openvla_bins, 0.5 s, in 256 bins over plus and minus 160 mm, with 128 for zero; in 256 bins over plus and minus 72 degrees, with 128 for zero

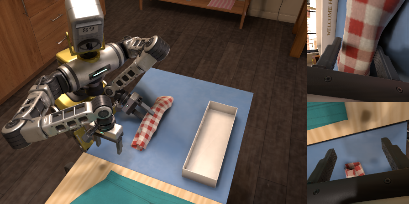R -166 168 1048, -1 73 69, -91 -28 29, 80. L -22 65 1289, 80 60 7, -45 50 74, 57. Base. Camera 1726, 0 -74 -68

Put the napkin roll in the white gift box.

128 128 128 128 128 128 185 126 118 121 149 96 162 187 128 128 128
